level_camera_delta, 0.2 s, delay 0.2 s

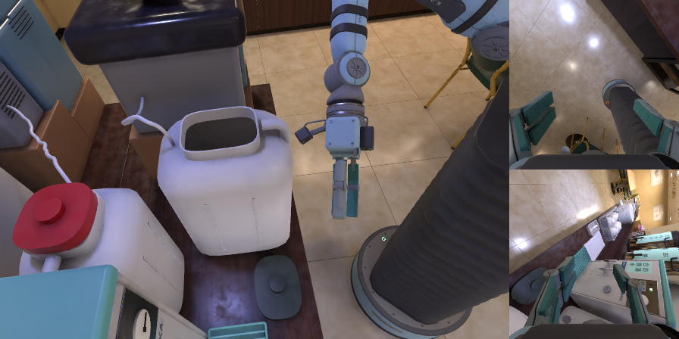R 114 447 244, -9 53 -84, -33 -82 -47, 64. L 601 395 -225, 0 100 0, -77 0 63, 120. Camera 1680, -6 80 60, 100 8 0

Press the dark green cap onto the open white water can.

R505519510485526481500 L500500500
